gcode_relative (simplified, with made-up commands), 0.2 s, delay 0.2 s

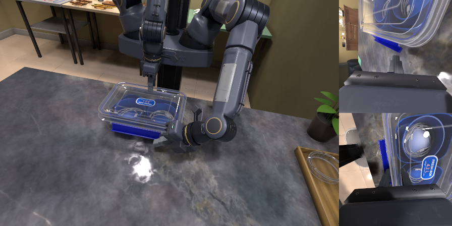R 343 -2 112, 1 -1 -100, 100 1 0, 29. L 594 87 70, -11 -76 -64, -14 65 -75, 0. Base. Camera 982 162 560, -74 -9 -67, -19 98 8

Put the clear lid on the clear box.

T1 G91 G1 X0.8 Y-1.3 Z0.1 A0.0 B0.0 C0.0 S0.5
